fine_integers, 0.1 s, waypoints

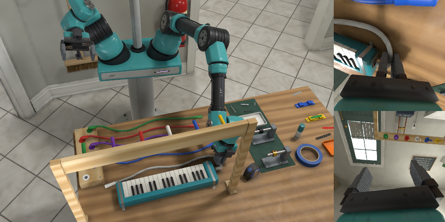R 560 -233 475, 98 14 -14, -17 95 -26, 94. L 802 299 29, 21 -26 -94, -15 95 -29, 13. Camera 1559 -30 1228, -67 9 -74, 13 99 0
56002,-23334,47460,-3402,16762,-932,9400,80186,29885,2903,-2667,29095,-4112,1273

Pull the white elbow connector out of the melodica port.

55959,-23523,47450,-3388,16765,-943,9400,80105,30510,3015,-2787,29096,-4048,48
